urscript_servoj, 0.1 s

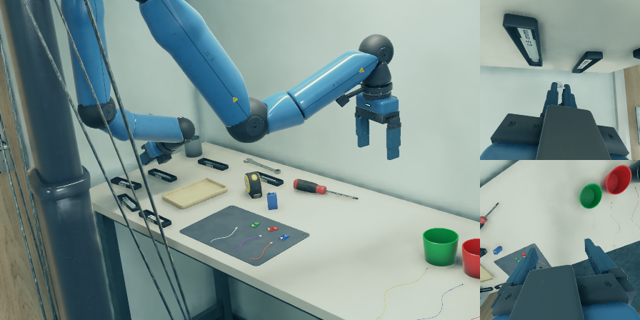R joints 12 21 93 0 -115 -12, 541 -310 1061, 0 0 -100, 0 -100 0, 94. L joints 20 -11 80 -56 -81 -80, 243 469 871, -33 76 -56, -94 -31 14, 12. Torso joints 845. Base. Camera -414 -1485 1654, 42 83 -37, 87 -48 -9
servoj([0.2013, 0.3730, 1.6317, -0.0001, -2.0049, -0.2013]) # right
rq_move(0) # right
servoj([0.3444, -0.1861, 1.3880, -0.9849, -1.4222, -1.3913]) # left
rq_move(223) # left
set_torso([0.845])
set_base([0.000, 0.000, 0.0000])

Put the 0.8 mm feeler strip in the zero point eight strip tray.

servoj([0.2017, 0.3722, 1.6334, 0.0001, -2.0056, -0.2017]) # right
servoj([0.3434, -0.2080, 1.4029, -0.9858, -1.4190, -1.3836]) # left
rq_move(236) # left
set_base([0.000, 0.000, -0.0005])
